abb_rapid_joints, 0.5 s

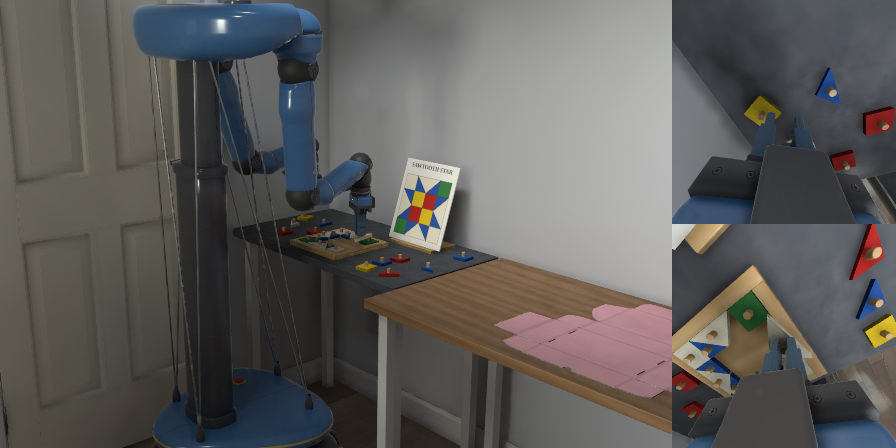R joints -16 -4 107 0 -104 40, 399 -124 72, 0 0 -100, -41 -91 0, 11. L joints 10 14 84 0 -98 -44, 517 292 62, 0 -1 -100, -55 -83 1, 26. Torso joints 696. Base. Camera -1365 -2098 810, 62 74 -26, 77 -64 0
T_ROB_R: MoveAbsJ [-16.1,-3.6,107.3,-0.3,-103.6,40.0], vmax, fine, tool0;
T_ROB_R: g_MoveTo 10.7;
T_ROB_L: MoveAbsJ [10.1,14.2,84.0,0.4,-98.2,-43.7], vmax, fine, tool0;
T_ROB_L: g_MoveTo 25.7;
Set_torso [696.1];
Set_base [0.0,0.0,0.0];

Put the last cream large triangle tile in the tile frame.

T_ROB_R: MoveAbsJ [-19.4,-5.0,105.3,0.0,-100.0,53.7], vmax, fine, tool0;
T_ROB_R: g_MoveTo 0.0;
T_ROB_L: MoveAbsJ [14.4,16.7,77.6,0.2,-94.2,-44.4], vmax, fine, tool0;
Set_base [0.0,0.1,0.0];
